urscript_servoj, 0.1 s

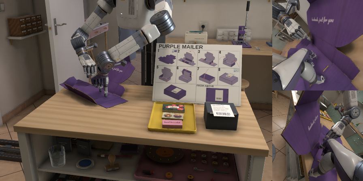R joints 34 28 -59 100 62 -60 -29, 432 8 42, -1 5 -100, 14 99 5, 59, tips 15 -5 124, 15 95 127, 6 44 75, -10 40 66, -22 39 60. L joints 70 43 -105 76 126 -55 -96, 499 196 17, 1 0 -100, 31 95 0, 43, tips 15 -8 124, 16 -90 125, 6 -43 73, -10 -41 64, -21 -39 59. Torso joints 768. Base. Camera 1350 1331 541, -65 -68 -34, -72 70 -1
servoj([0.5881, 0.4813, -1.0349, 1.7525, 1.0803, -1.0401, -0.5079]) # right
rq_move(98) # right
set_thumb([0.015, -0.005, 0.124]) # right
set_index([0.015, 0.095, 0.127]) # right
set_middle([0.006, 0.044, 0.075]) # right
set_ring([-0.010, 0.040, 0.066]) # right
set_little([-0.022, 0.039, 0.060]) # right
servoj([1.2299, 0.7420, -1.8318, 1.3184, 2.1938, -0.9570, -1.6724]) # left
rq_move(140) # left
set_thumb([0.015, -0.008, 0.124]) # left
set_index([0.016, -0.090, 0.125]) # left
set_middle([0.006, -0.043, 0.073]) # left
set_ring([-0.010, -0.041, 0.064]) # left
set_little([-0.021, -0.039, 0.059]) # left
set_torso([0.768])
set_base([0.000, 0.000, 0.0000])

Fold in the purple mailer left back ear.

servoj([0.5928, 0.4758, -1.0354, 1.7414, 1.0853, -1.0427, -0.5122]) # right
rq_move(92) # right
set_thumb([0.015, -0.005, 0.123]) # right
set_index([0.015, 0.099, 0.124]) # right
set_little([-0.021, 0.039, 0.060]) # right
servoj([1.2116, 0.7290, -1.8380, 1.2891, 2.1886, -0.9488, -1.6843]) # left
rq_move(126) # left
set_thumb([0.015, -0.004, 0.124]) # left
set_index([0.015, -0.090, 0.125]) # left
set_torso([0.767])
set_base([0.000, 0.000, -0.0003])
